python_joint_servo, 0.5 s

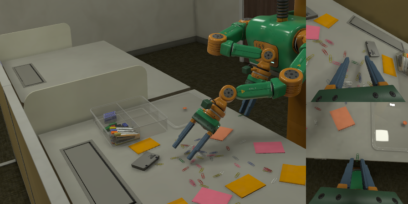R joints 88 -13 -102 118 -118 101 134, 272 47 14, 48 -2 -88, -4 -100 0, 20. L joints 69 27 -70 58 37 -46 -107, 630 189 38, 78 1 -63, 34 -85 40, 50. Torso joints 656. Camera 1131 1105 668, -38 -84 -40, -89 45 -10
right.servo_j([1.532, -0.228, -1.787, 2.063, -2.058, 1.759, 2.340])
right.gripper.move(0.020)
left.servo_j([1.201, 0.470, -1.215, 1.012, 0.652, -0.797, -1.863])
left.gripper.move(0.050)
torso.move(0.656)

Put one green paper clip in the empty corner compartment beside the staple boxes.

right.servo_j([1.524, -0.228, -1.800, 2.055, -2.071, 1.750, 2.338])
left.servo_j([1.202, 0.469, -1.215, 1.008, 0.655, -0.795, -1.866])
